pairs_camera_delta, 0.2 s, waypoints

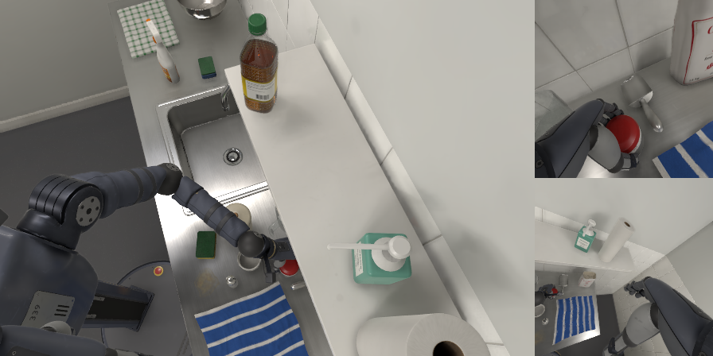R -180 200 398, 1 39 92, 95 29 -14, 96, tips 15 -12 123, 21 106 124, 4 106 125, -13 107 122, -28 104 102. L 71 285 1116, 7 64 77, -94 31 -17, 59, tips 15 -9 124, 21 -82 125, 4 -84 125, -13 -77 121, -28 -79 109. Camera 1176, -1 -39 -92

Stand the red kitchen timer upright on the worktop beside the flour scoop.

R: position x=+1 y=-1 z=+0 | L: position x=+0 y=+0 z=+0 rotation rx=-0.1 ry=-0.2 rz=+0.0 grip=-2 thumb thumb_x=+0 thumb_y=+1 thumb_z=+0 index index_x=+0 index_y=-1 index_z=+0 middle middle_x=+0 middle_y=-1 middle_z=+0 ring ring_x=+0 ring_y=-1 ring_z=+0 little little_x=+0 little_y=-1 little_z=+0
